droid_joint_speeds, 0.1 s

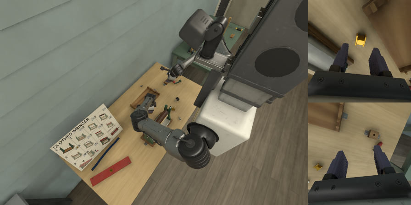R joints 66 70 -108 119 -149 60 49, 416 -383 230, 40 -16 -90, 35 -88 31, 58. L joints 58 -7 -113 58 69 -60 -65, 430 -106 77, 0 0 -100, 61 -79 0, 46. Torso joints 652. Base. Camera 120 449 1203, 24 -48 -85, -86 -51 4

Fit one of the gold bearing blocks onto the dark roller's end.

[0.00, 0.00, 0.00, 0.00, 0.00, 0.00, 0.00, 0.39, -0.14, -0.11, 0.00, -0.33, 0.01, 0.10, -0.18, 0.51, 0.000, 0.000, 0.000, 0.00]
